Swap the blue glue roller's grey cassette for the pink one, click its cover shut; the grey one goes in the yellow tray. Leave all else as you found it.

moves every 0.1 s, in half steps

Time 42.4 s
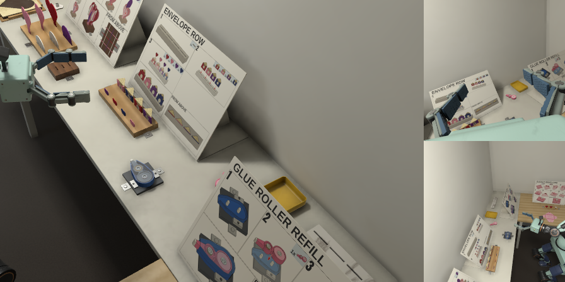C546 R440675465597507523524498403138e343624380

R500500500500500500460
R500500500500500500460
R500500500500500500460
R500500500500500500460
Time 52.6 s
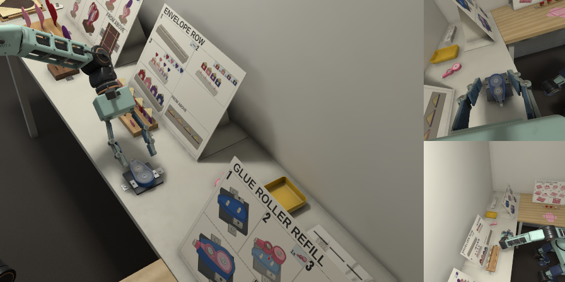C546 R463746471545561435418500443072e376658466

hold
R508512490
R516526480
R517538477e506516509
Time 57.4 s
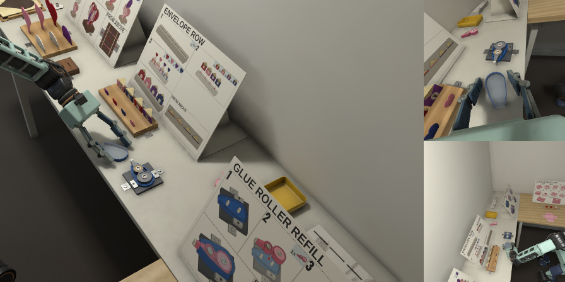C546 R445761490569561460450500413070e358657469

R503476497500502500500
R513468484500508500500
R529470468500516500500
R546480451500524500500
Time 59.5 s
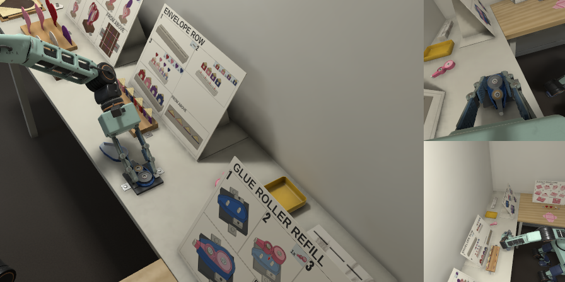C546 R467757467546561435419500442040e378662468

R500500500500500500460
R500500500500500500490
R500498500500500500490
R500492500500500500490
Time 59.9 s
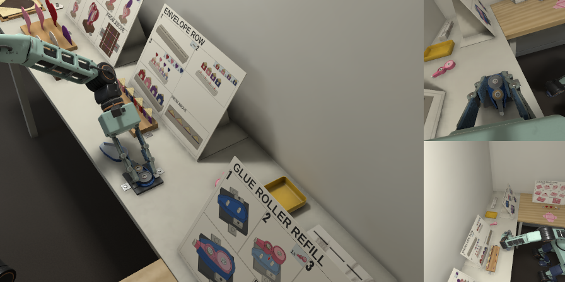C546 R467756467546561435419500442039e378662468

R500484500
R500478500
R504472499500498500500
R514466497500496500500
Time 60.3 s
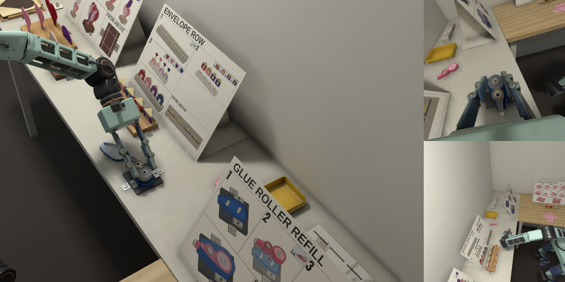C546 R467751466547561436419500441039e378660466

R537470493500488500500
R571484488500478500500
R595496483500470500500
R605500482500466498500
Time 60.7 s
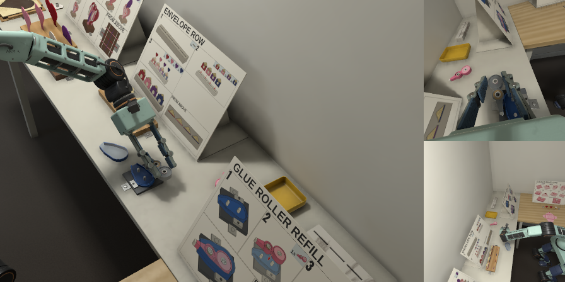C546 R483748463556561444430499428039e381657463

R603500482500464498500
R603500482502464500500
R603500482502464500500
R603500482501464498500
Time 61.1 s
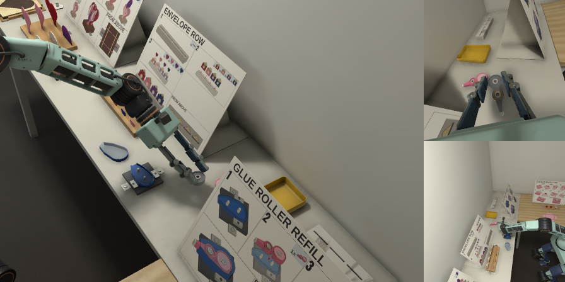C546 R505748460569561460451499413039e389657458

R603500482501464498500
R603500482502464500500
R603498482502466500500
R603500482502466500500
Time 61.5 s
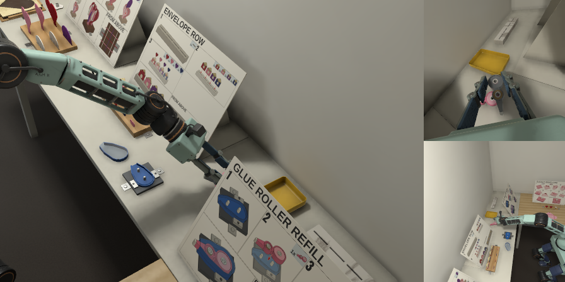C546 R527748456576561479473499404039e401659451

R601500485502464500500
R601500483501464498500
R593500485501468498500
R581500488502472500500
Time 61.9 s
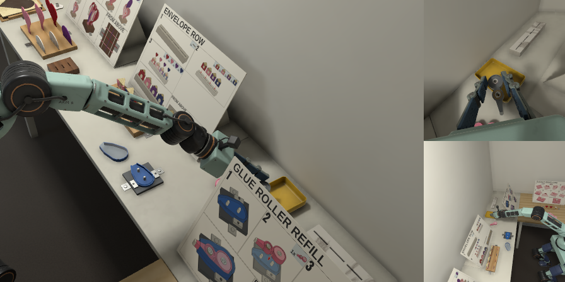C546 R548748452579561497497499400039e416663436

R559498489502478500500
R537496493501486498500
R520498499501492498500
R510500500
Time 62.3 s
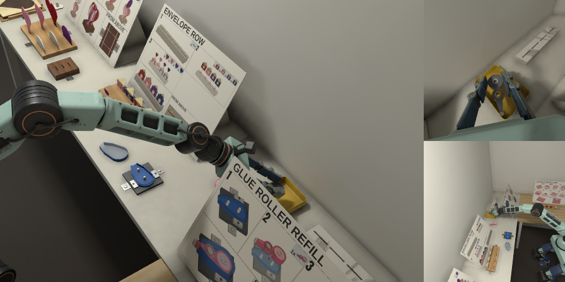C546 R555748451579561505506500400039e424667425

hold
hold
hold
hold
R511514503
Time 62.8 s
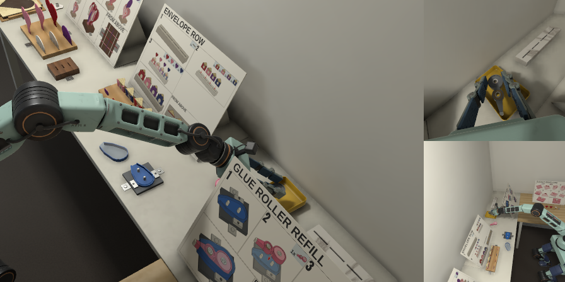C546 R555748451579561505506500400039e424667424

R520528507500498500500
R518544506
R509546504
R503536503
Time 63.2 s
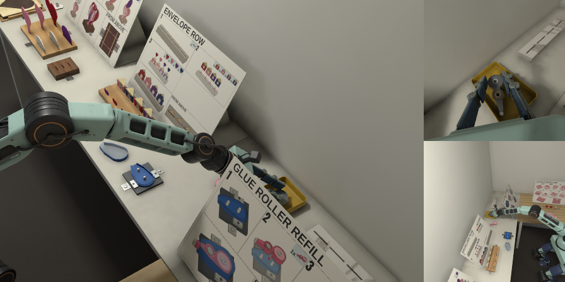C546 R558757452579561506507500400039e428674425

R502524501
R500512500
hold
hold
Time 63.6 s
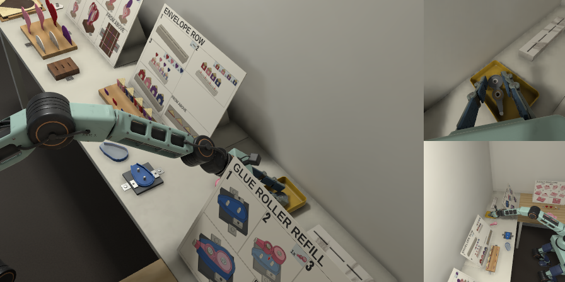C546 R559759452580560505507500400039e428676427

R498506500500500502511
hold
hold
hold
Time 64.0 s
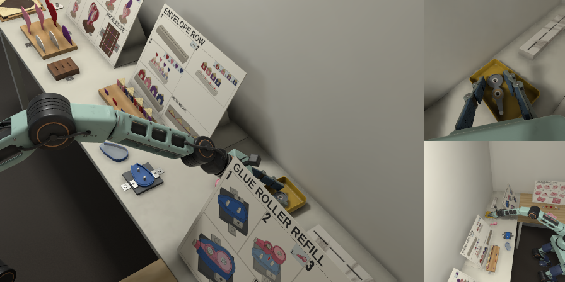C546 R558760452579561506507500400051e428676427

R500490500
R502474500
R492460500
R478454503500496500500
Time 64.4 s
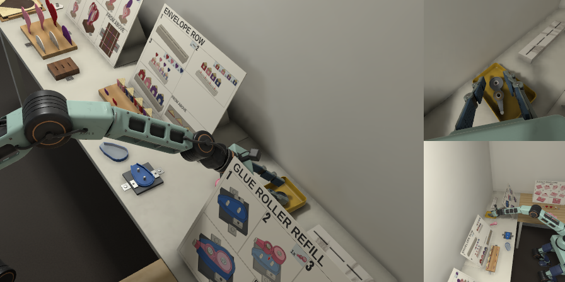C546 R557753452579561506507500400051e427673425

R453464512500492500500
R428482516500488498500
R410496520500486498500
R406500519500486500500
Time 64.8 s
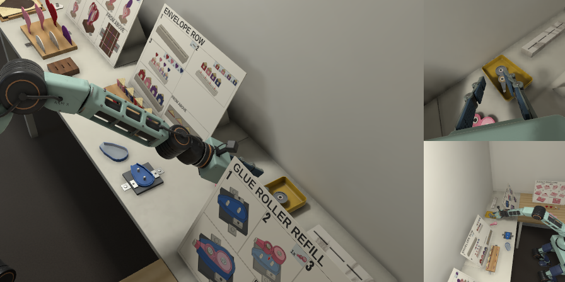C546 R541750456579560514517500401051e415661435

R405498516500486500500e423470571
R409498515500488498500e429472553
R418498517500488498500e440476540
R432500515500490500500
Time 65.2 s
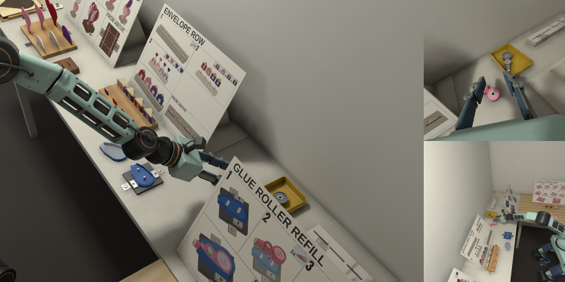C546 R523749459578559522526500404051e400655448

R449502511498492500500
R468502506
R484502504500498500500
R494502501
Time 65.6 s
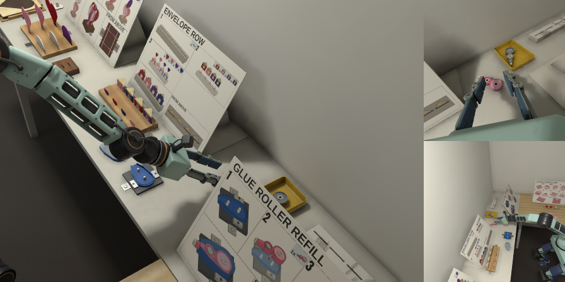C546 R516749460577559524529500404051e394653451

hold
hold
R500500500
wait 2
R507514504500498500515
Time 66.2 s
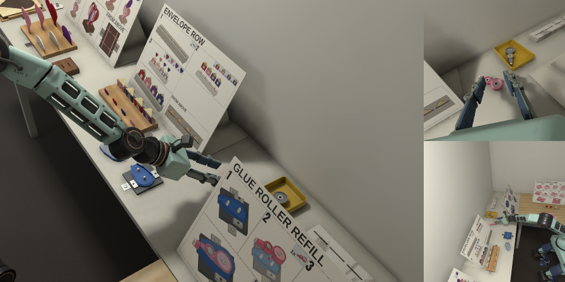C546 R516749461577559524529500404051e394653451

R515530509
R516544508
R512544507
R507534502
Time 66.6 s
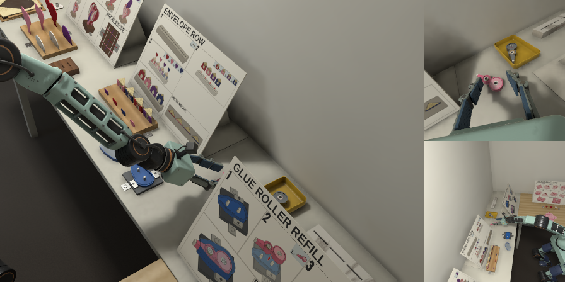C546 R519757462577559524530500405066e398660455

R502522500
R500510500
hold
hold
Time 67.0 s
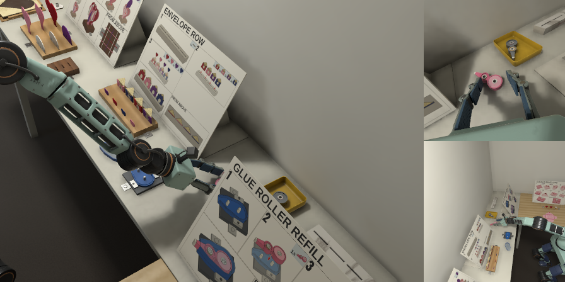C546 R519760462577559524530500405066e399663456

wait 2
R500502500500500500460
R500502500500500500460
R500500500500500500460
R500498500500500500460
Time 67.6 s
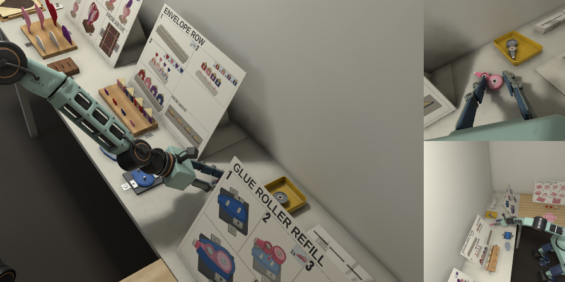C546 R520760462577559524530500405041e399663456

R500500500500500500460
R500500500500500500490
R500490500500500500490
R498472499500498500490
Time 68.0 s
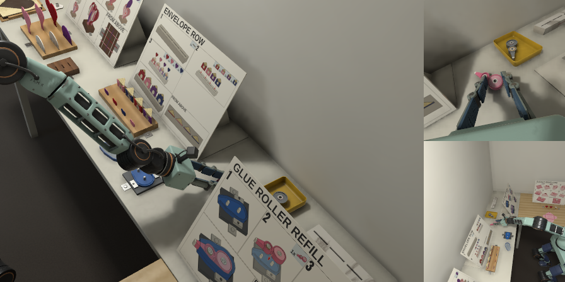C546 R520759462577559524530500405039e399662456

R486460495500492500500
R472458488500480500500
R461464483500470500500
R453474479500464500500
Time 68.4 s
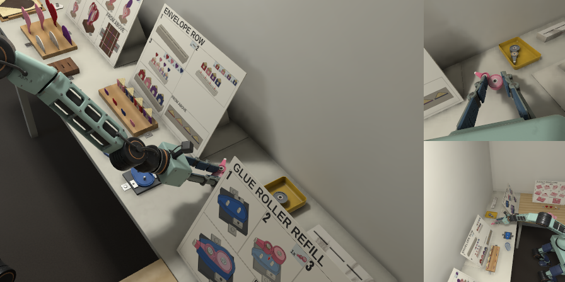C546 R514751460574559534542500409039e397653449

R450482480500462502500
R448486480500460502500
R448488480500460502500
R447492478500460500500
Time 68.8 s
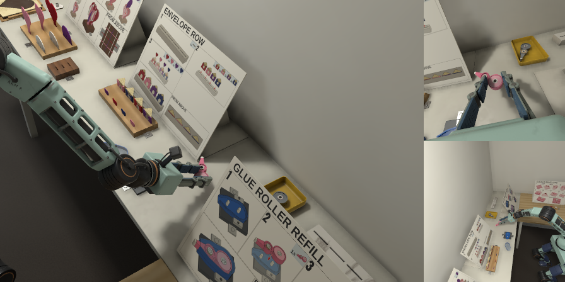C546 R503748456561559553566500425039e399647439

R447496476500460500500
R447502476500460500500
R447504478500460502500
R445506479500460502500
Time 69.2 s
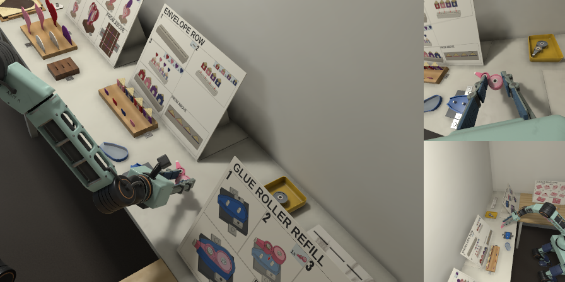C546 R491747451543559568584500446039e403647432

R447508478500460500500
R450510480500462500500
R461508483500470502500
R474504488500480502500
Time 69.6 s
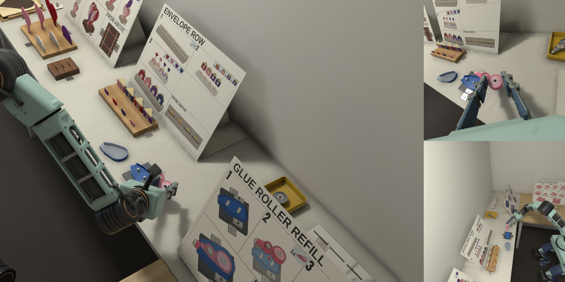C546 R481749447524559577595500470039e408649427

R486504493500490500500
R493504498
R498502499500498500500
R500500500
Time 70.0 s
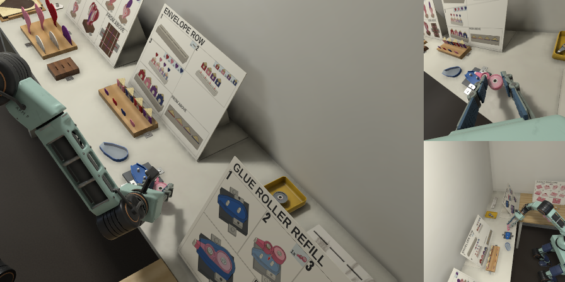C546 R479749446521559578597500474039e410650427

hold
hold
R491500513
R478502526
